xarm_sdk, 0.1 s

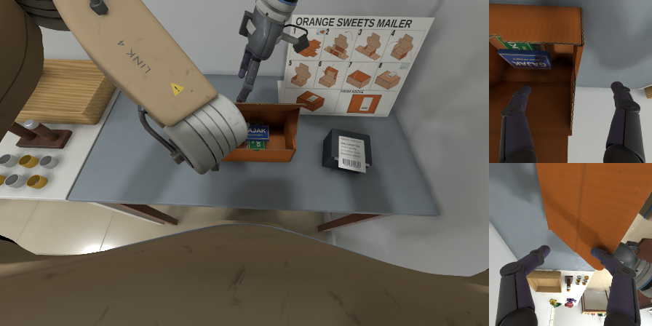R 430 25 1055, 0 34 -94, -100 -1 0, 65, tips 0 -41 146, 0 41 147. L 399 84 937, 69 1 -72, -8 100 -5, 126, tips 0 74 146, 0 -74 147. Base. Head 3 63. Camera 85 3 1339, 45 2 -89, 4 -100 0
right.set_servo_cartesian([430.4, 24.6, 1055.1, -179.8, 20.0, -89.5])
right.set_gripper_position(442)
right.move_thumb(0.0, -41.4, 146.1)
right.move_index(0.0, 40.7, 146.6)
left.set_servo_cartesian([398.6, 83.6, 936.9, -175.7, 43.7, -172.7])
left.set_gripper_position(850)
left.move_thumb(0.0, 74.5, 146.2)
left.move_index(0.0, -73.7, 146.6)
base.move(0.0, 0.0, 0.0)
head.move(2.5, 63.2)

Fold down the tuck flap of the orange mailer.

right.set_servo_cartesian([430.1, 24.7, 1055.1, -179.9, 19.9, -89.5])
right.set_gripper_position(450)
right.move_thumb(0.0, -41.3, 146.1)
right.move_index(0.0, 42.4, 146.7)
left.set_servo_cartesian([395.8, 84.2, 939.6, -175.7, 43.1, -172.7])
left.move_thumb(0.0, 74.9, 146.2)
left.move_index(0.0, -73.7, 146.7)
base.move(0.1, -0.1, 0.0)
